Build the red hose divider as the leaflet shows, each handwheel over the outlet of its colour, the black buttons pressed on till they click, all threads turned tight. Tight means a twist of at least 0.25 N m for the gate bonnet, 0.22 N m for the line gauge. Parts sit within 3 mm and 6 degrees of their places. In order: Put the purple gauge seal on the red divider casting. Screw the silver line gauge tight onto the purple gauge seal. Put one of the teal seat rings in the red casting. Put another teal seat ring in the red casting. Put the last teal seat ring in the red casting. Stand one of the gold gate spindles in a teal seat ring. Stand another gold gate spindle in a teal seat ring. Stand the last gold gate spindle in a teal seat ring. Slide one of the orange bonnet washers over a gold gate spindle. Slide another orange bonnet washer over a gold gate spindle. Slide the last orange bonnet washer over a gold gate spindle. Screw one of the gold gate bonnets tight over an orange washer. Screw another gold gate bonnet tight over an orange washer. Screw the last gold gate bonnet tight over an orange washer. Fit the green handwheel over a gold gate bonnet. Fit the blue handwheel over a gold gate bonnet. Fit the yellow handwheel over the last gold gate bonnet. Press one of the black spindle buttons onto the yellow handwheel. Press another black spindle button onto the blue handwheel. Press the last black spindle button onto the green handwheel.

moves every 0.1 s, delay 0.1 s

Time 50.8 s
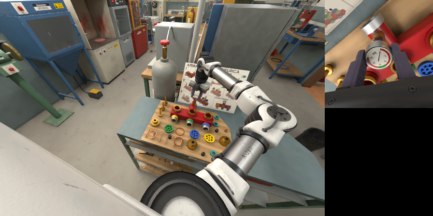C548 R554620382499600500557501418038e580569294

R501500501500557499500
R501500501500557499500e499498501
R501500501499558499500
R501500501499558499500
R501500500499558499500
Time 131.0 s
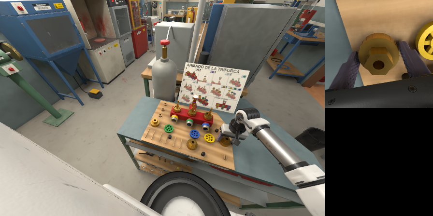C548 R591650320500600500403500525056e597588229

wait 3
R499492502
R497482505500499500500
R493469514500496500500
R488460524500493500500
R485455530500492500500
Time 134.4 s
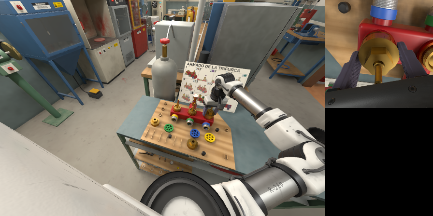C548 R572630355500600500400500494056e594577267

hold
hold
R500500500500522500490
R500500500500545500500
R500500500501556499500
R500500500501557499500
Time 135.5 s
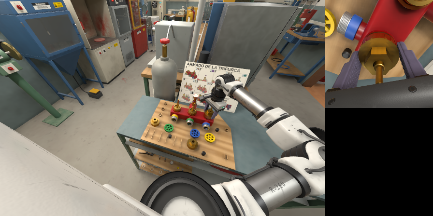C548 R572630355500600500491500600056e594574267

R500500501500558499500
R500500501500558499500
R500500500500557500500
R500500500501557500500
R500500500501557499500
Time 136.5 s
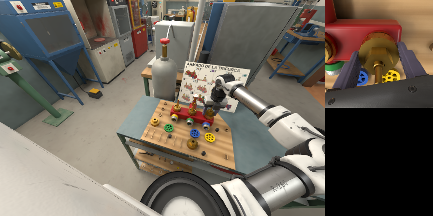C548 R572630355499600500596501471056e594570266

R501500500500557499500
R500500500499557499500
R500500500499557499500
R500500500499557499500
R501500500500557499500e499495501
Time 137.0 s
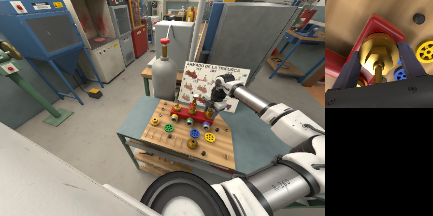C548 R572630355500600500525500403056e593566267

R500500500500557500500
R500500500500558500500
R500500500500558500500
R501500500500553500510
R501500500500534500500
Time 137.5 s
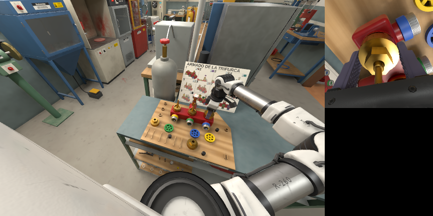C548 R572631355500600500424500435056e592563267

hold
hold
R501500500500500500500
hold
R499500500500496500500
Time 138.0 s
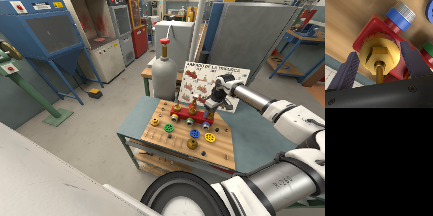C548 R572630355500600500417500444066e592562267

R499500500500477500500
R499500500500456500500
R500501500500445500500
R500500500500443500500
R500500500500443500500e502511500
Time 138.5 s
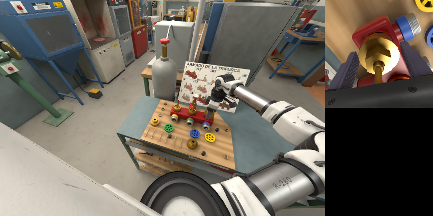C548 R572631355500600500465500406066e593565267

R500500500500442500500
R500500500499442500500
R500500500499443500500
R500500501500443500500
R500500501500442501500
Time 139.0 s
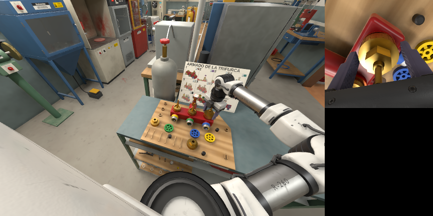C548 R572631355500600500563499422066e593569267

R500500500500442501500
R500500500500443500500
R500500500500443500500
R500500500500443500500e501507499
R500500500500442500500
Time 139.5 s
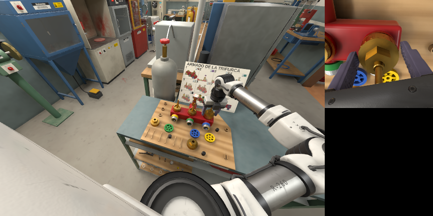C548 R572630355500600500597500524066e594572267

R500500500500442500500
R499500500499443501500
R500500500499443501500
R500500500500442500500
R500500500500442500500
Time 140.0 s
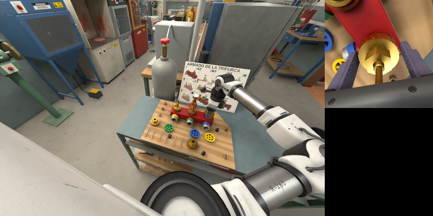C548 R572630355500600500538500592066e594574267

R500500500500443500500e500506501
R500500500500443501500
R500500500500443501500
R500500500500443500500
R500500500500442500500
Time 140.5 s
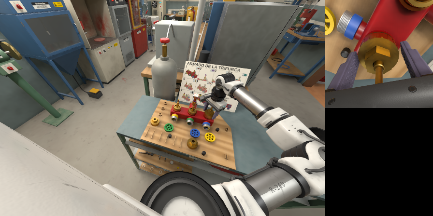C548 R572630355500600500440499580066e594575267

R500500500499442500500
R500500500499443500500
R500500500500447500500
R500500500500465500500
R500500500500486500500
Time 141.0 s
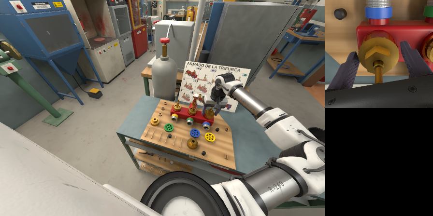C548 R572630355500600500400500495066e594576267

hold
R500500500500500500482
hold
hold
hold
hold
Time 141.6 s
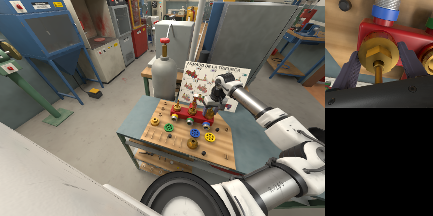C548 R572630355500600500401500489056e594576267

hold
R500500500500501500492
hold
hold
R500500500500523500500
R500500500500546500500
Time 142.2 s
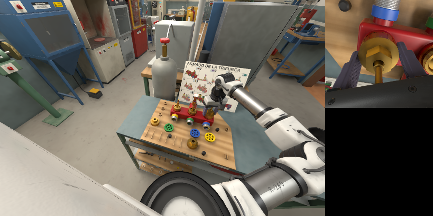C548 R572630355500600500400500501056e594576267

R500500500500556500500e500501501
R500500500500557500500
R500500500500558499500
R500500500500558499500
R500500500500557499500
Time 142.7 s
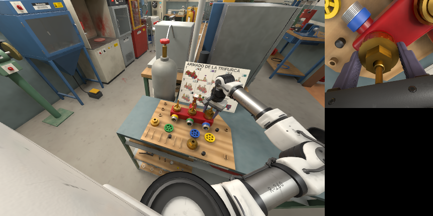C548 R572631355499600500449500586056e594576267

R500500500500557499500
R500500500500558499500
R500500500500558499500
R500500500500557499500
R500500500500557499500
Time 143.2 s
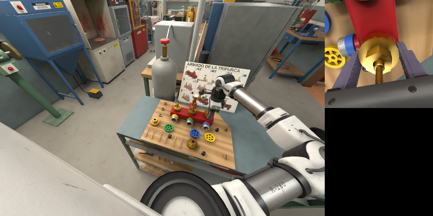C548 R572631355499600500548500588056e594574266

R500500501500558499500e499497502
R500500501500558499500
R500500501500557499500
R500500501500557499500
R500500501500558499500
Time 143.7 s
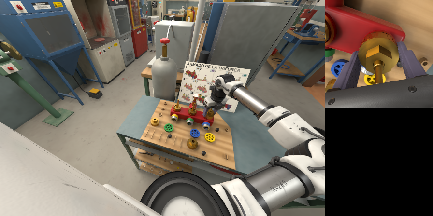C548 R572630355500600500600500493056e594571267

R500500501500558499500
R500500501500557499500e500498500
R501500501500557499500
R501500501500558499500
R501500500500558499500
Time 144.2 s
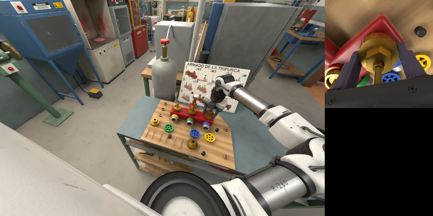C548 R572631355499600500554501416056e594570267

R501500500499558499500
R501500500499557499500
R501500500499557499500
R501500500499558499500
R501500500499558499500
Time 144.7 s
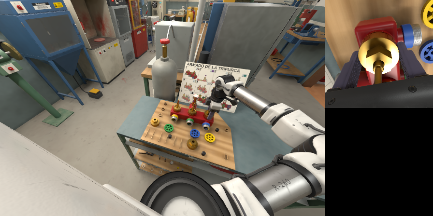C548 R572631355499600501446500416056e593566266

R501500500499554499510
R501500500499535499500
hold
hold
hold
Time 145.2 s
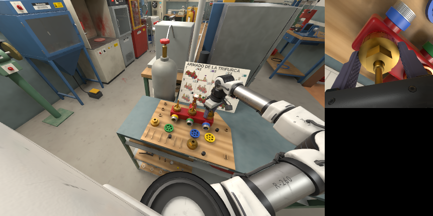C548 R572631355500600500417500445066e592563267

hold
R500500499500496500500
R500500500500477500500
R500500500500456501500
R499500500499445501500e502511500
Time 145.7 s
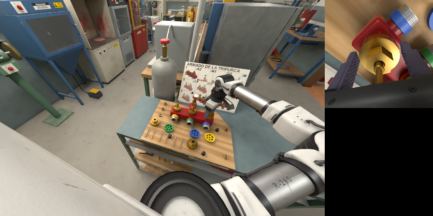C548 R572631355500600500438500421066e593564267

R500500500500443500500
R500501500500443500500
R500500500500443500500
R500500500500442500500
R500500500500442500500
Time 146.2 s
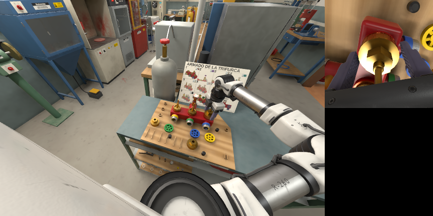C548 R572631355500600500536500407066e593568267

R500500500500443500500
R500500500500443500500e501510501
R500500500500442501500
R500500500499442501500
R500500501500443500500
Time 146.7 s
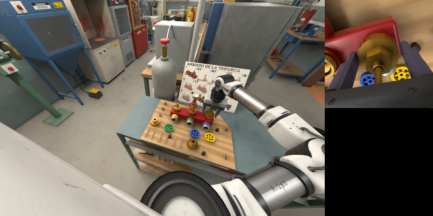C548 R572631355500600500599500484066e594572267

R499500501500443500500
R500500500500442500500
R500500500500442500500
R500500499500443500500
R500500500500443500500
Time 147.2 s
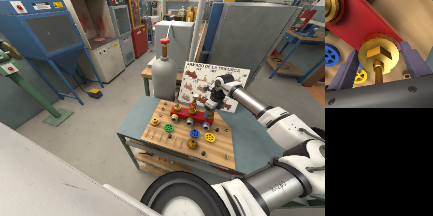C548 R572631355500600500565499576066e594573267

R500500500499443500500
R500500500499442501500e500508502
R500500500500442501500
R500501500500443500500
R500500500500443500500
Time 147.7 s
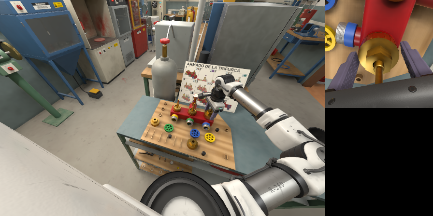C548 R572631355500600500467500595066e594576267

R500500500499442500500
R500500500500442500500
R500500500500443500500
R500500500500443501500
R500500500499446500500
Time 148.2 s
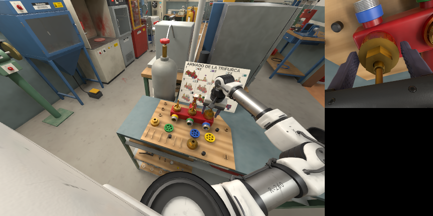C548 R572631355500600500402500520066e594577267

R500500500500465500500
hold
hold
R500500500500500500483
hold
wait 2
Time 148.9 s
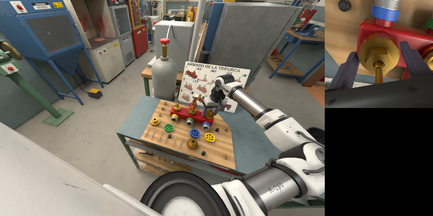C548 R572631355500600500401500489065e594577267

hold
hold
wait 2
R500500501500523500490
R500500501500546500500e500501500
R500500500500557500500
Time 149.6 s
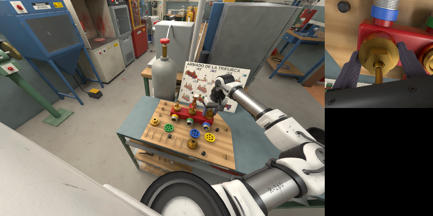C548 R572631355500600500401500510056e594577267

R500500500500558499500
R500500500500558499500
R500500500500557499500
R500500500500557499500
R500500500500557499500
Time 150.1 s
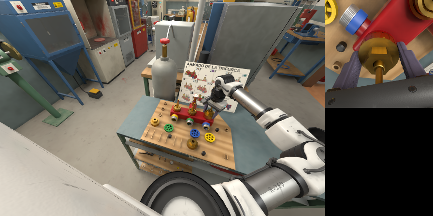C548 R572631355500600500458500591055e594575267

R500500500500558499500
R500500500500558499500e500500500
R500500500500558499500
R500500500500557499500
R500500501500557499500
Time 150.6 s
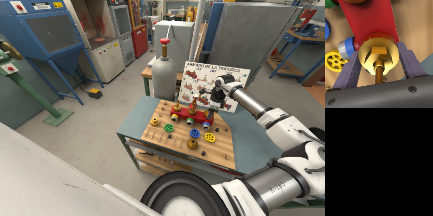C548 R572631355500600500557500582056e594574266

R500500501500557499500
R500500501500558499500
R500500501500558499500
R500500501500558499500
R500500501500557499500
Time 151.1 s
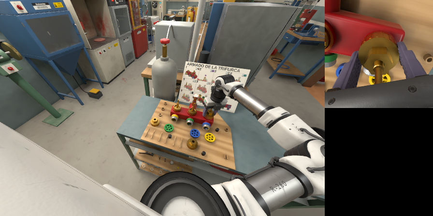C548 R572631355499600500600501493055e594572266

R500500501500557499500
R501500501499558499500
R501500500499558499500
R501500500499557499500e499495501
R501500500499557499500
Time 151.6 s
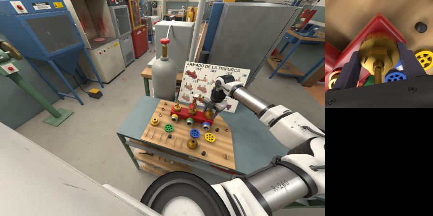C548 R572631355499600501545501411056e594569266

R501500500499558499500
R501500500499558499500
R501500500499558499500
R501500500499557499500
R501500500499554500510
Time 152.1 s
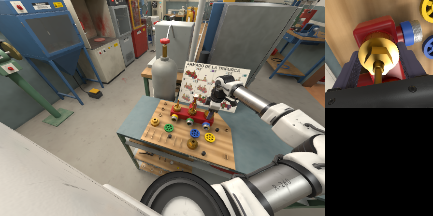C548 R572631355500600501446501416056e593565266

R501500500499535500500
hold
R501500500499502500500
hold
hold
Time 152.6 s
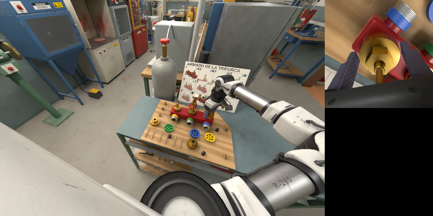C548 R572631355500600500417500445066e592563267

R500500499500496500500
R500500499500477500500e501506501
R500500500500457500500
R500500500500446500500
R500500500500444500500
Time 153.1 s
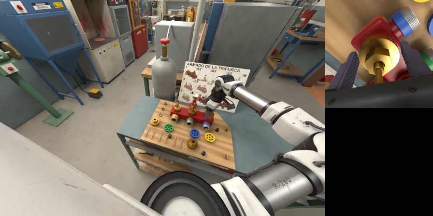C548 R572631355500600500446500416066e593566267

R499500500499444500500
R500500500499444500500
R500500500500444501500e502511499
R500500500500444501500
R500500500500443500500
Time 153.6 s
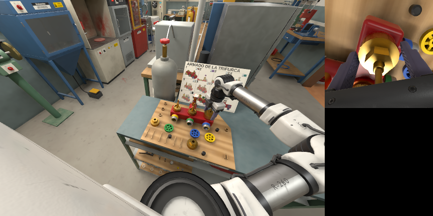C548 R572631355500600500542500409066e594570267

R500500501500443500500
R500500500500444500500
R500500500500444500500
R500500500500444500500
R500500500500447501500
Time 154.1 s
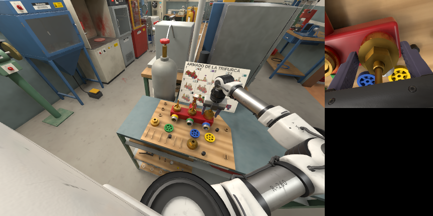C548 R572631355501600500599499489066e594572267

R500500500500466501500
R500500500500487500500
hold
R499500500500500500483
hold
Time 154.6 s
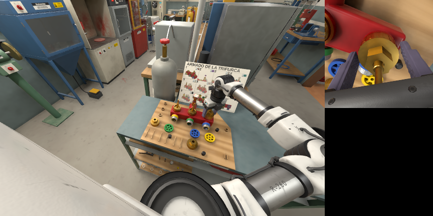C548 R572631355500600500596500529066e594572267

hold
hold
R500500500500504500500
R500501500500523500500
R500501500500543500500e500501500
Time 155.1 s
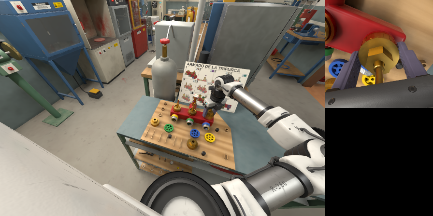C548 R572631355500600500597500524057e594572267

R500501500500554500500
R500501500500556500500
R500501500500556500500
R500501500500556499500
R500501500500557499500
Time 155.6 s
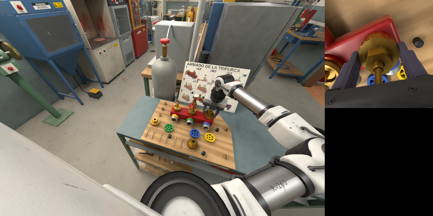C548 R572631355500600500575500434057e594570267

R500501500500557499500
R500501500500556500500
R500501500500556500500
R500500500499557500500
R500500500499558500490
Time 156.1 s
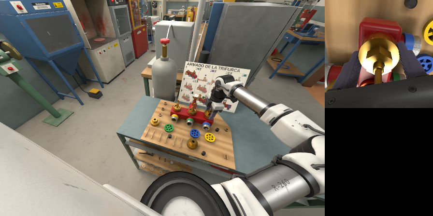C548 R572631355500600500485500401057e593567267

R501500500499560499490e499495501
R500500500499555499500
R500500500500536500500
R501500500500516500500
hold
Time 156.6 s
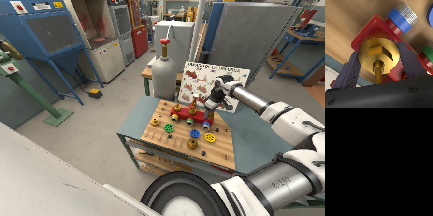C548 R572632355500600500418500443057e593565267

hold
hold
hold
R500500500500501500510
R500500500500501500509
R500500500500500500500
